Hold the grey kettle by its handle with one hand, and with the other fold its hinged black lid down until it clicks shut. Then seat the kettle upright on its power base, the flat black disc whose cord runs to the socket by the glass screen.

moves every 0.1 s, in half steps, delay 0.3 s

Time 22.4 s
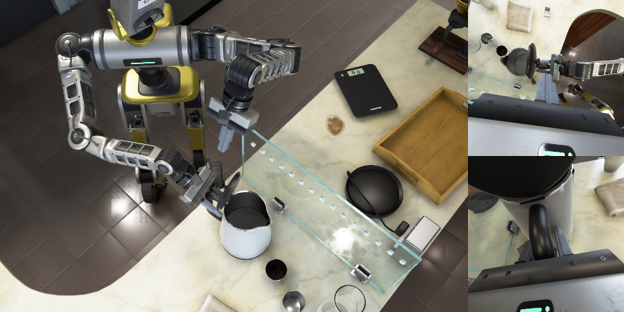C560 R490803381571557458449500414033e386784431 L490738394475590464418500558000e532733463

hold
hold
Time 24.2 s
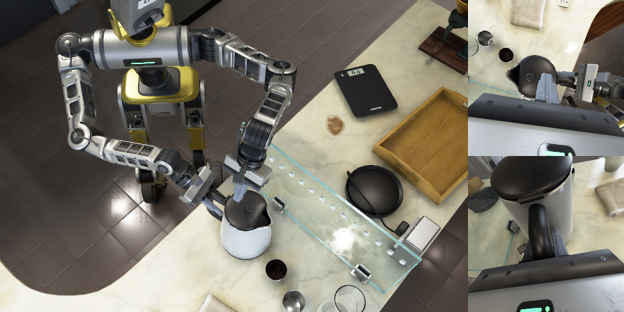C560 R490803381571557459449500414023e386784430 L503770372478593470419500558000e529746454

L507544495e509512505
L505558497
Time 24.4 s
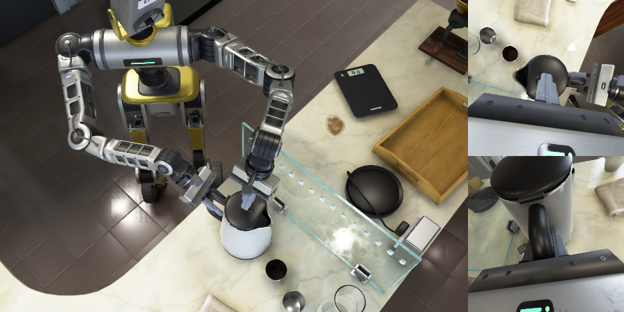C560 R490803381571557459449500414023e386784430 L506774370479593471419500558000e528747453

L505572497
L505576497
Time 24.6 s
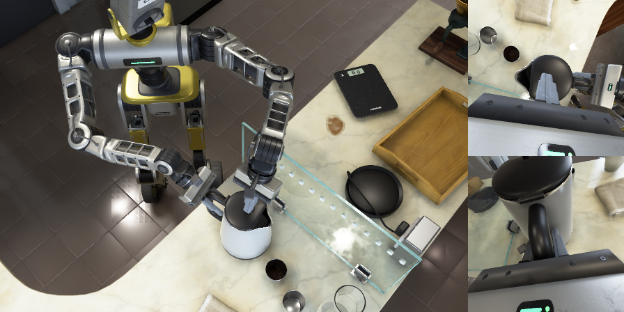C560 R490803381571557459449500414023e386784431 L506775369479593470419500558000e529748453

R502506494 L503506493502500501510
L503506493502500501505
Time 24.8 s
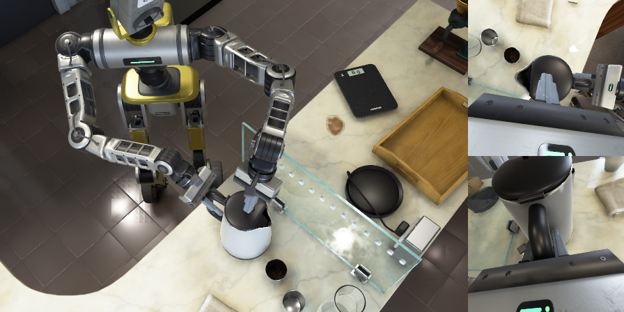C560 R490803381571557459449500414023e386784431 L506775369478592467419501558000e530748454

hold
hold
